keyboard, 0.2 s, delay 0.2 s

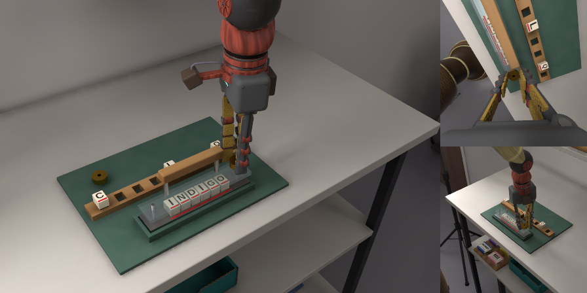R 47 520 604, 0 100 0, -28 0 96, 26. Camera 597, 2 64 77, 100 -3 0

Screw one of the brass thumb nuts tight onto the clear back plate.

> e22 z10
